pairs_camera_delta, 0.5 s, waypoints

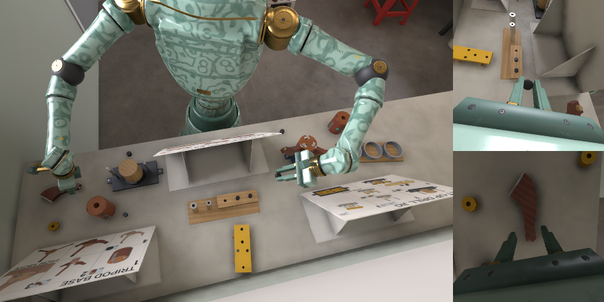R -595 131 933, -32 50 80, -38 -84 38, 50. L 186 83 846, -72 26 64, 4 -90 42, 19. Base. Camera 966, 4 -42 -91

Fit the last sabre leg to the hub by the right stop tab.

R: position x=+3 y=+9 z=+24 | L: position x=+0 y=+0 z=+0 grip=-19 | base forward=+0 left=+0 turn_left=+0.0
